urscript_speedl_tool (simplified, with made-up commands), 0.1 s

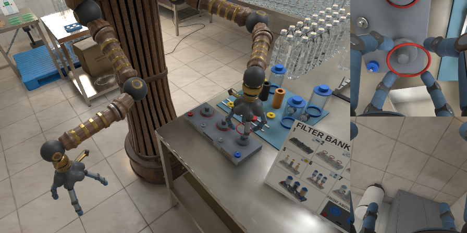R -505 932 532, 0 100 0, 27 0 -96, 195, tips 0 -110 179, 109 0 179, 0 109 179, -109 0 179. L 255 811 745, -1 100 1, 17 -1 98, 74, tips 0 47 179, 47 0 178, 0 -47 178, -47 0 178. Base. Camera 924, -6 69 72, 100 8 0

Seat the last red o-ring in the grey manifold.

right: speedl(in_tool([0.000, 0.000, 0.000, 0.00, 0.00, 0.00]), a=5)
right: rq_move(0)
right: set_thumb([0.000, 0.000, 0.000])
right: set_index([0.000, 0.000, 0.000])
right: set_middle([0.000, 0.000, 0.000])
right: set_ring([0.000, 0.000, 0.000])
left: speedl(in_tool([0.001, -0.043, 0.121, 0.00, 0.00, 0.00]), a=5)
left: rq_move(160)
left: set_thumb([0.000, 0.000, 0.000])
left: set_index([0.000, 0.000, 0.000])
left: set_middle([0.000, 0.000, 0.000])
left: set_ring([0.000, 0.000, 0.000])
set_base([0.000, 0.000, 0.00])
